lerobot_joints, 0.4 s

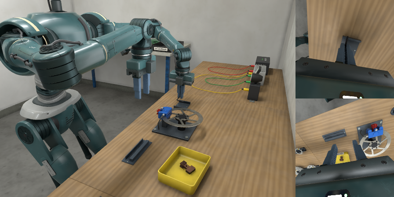R joints 89 33 -79 109 -87 101 87, 412 -104 191, 0 0 -100, 20 98 0, 44. L joints 92 46 -108 94 -93 78 -48, 483 258 48, -2 10 -99, 99 -12 -4, 3. Torso joints 388. Base. Camera 658 -777 476, -29 87 -39, 95 32 0
{"right_j1.pos": 89.3, "right_j2.pos": 33.4, "right_j3.pos": -78.6, "right_j4.pos": 108.9, "right_j5.pos": -87.2, "right_j6.pos": 100.8, "right_j7.pos": 87.3, "right_grip.pos": 40, "left_j1.pos": 91.9, "left_j2.pos": 45.5, "left_j3.pos": -108.5, "left_j4.pos": 93.7, "left_j5.pos": -92.6, "left_j6.pos": 77.9, "left_j7.pos": -48.4, "left_grip.pos": 3, "t1.pos": 387.6, "forward.pos": 0.0, "left.pos": 0.0, "turn_left.pos": 0.0}

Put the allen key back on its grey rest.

{"right_j1.pos": 89.3, "right_j2.pos": 33.4, "right_j3.pos": -78.6, "right_j4.pos": 109.0, "right_j5.pos": -87.2, "right_j6.pos": 100.8, "right_j7.pos": 87.4, "right_grip.pos": 40, "left_j1.pos": 91.6, "left_j2.pos": 46.0, "left_j3.pos": -109.2, "left_j4.pos": 94.8, "left_j5.pos": -95.3, "left_j6.pos": 76.6, "left_j7.pos": -48.1, "left_grip.pos": 0, "t1.pos": 387.6, "forward.pos": 0.0, "left.pos": 0.0, "turn_left.pos": 0.0}
